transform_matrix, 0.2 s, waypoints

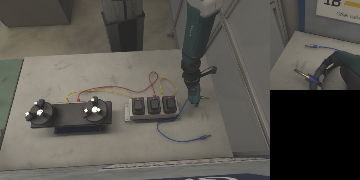R 580 198 95, -5 51 -86, 84 -44 -31, 1, tips 18 35 106, 19 58 107, 7 45 63. Base. Camera 751 -184 844, -38 11 -92, 30 95 -1
matrix: 0.537 0.842 -0.048 0.580 0.737 -0.441 0.512 0.198 0.410 -0.311 -0.857 0.095; gripper: 0.001; thumb: 0.018 0.035 0.106; index: 0.019 0.058 0.107; middle: 0.007 0.045 0.063
base: 0.000 0.000 0.000

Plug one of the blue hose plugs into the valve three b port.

matrix: 0.639 0.766 -0.069 0.535 0.663 -0.502 0.556 0.206 0.391 -0.401 -0.829 0.107; gripper: 0.000; thumb: 0.020 0.055 0.094; index: 0.022 0.040 0.095; middle: 0.007 0.045 0.062
base: 0.000 0.000 0.001
